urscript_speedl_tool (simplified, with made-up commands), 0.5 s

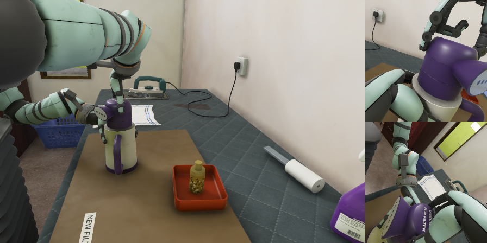R -158 192 552, 0 100 -1, -41 0 91, 43, tips 14 2 106, 13 79 105, 6 37 62. L -160 285 553, 55 44 -71, -79 0 -61, 73, tips 13 2 105, 18 -83 105, 4 -84 106. Base. Camera 398, 2 38 92, 100 -5 0

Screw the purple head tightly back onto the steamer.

right: speedl(in_tool([0.000, 0.001, -0.001, -0.01, 0.00, -0.07]), a=5)
right: rq_move(194)
right: set_thumb([0.001, 0.038, -0.001])
right: set_index([0.002, -0.048, -0.002])
right: set_middle([0.000, 0.000, -0.004])
left: speedl(in_tool([0.000, 0.000, -0.001, 0.00, 0.00, 0.00]), a=5)
left: rq_move(70)
left: set_thumb([0.002, 0.000, 0.002])
left: set_index([0.000, 0.000, 0.000])
left: set_middle([0.000, 0.000, 0.000])
set_base([0.000, 0.000, 0.000])
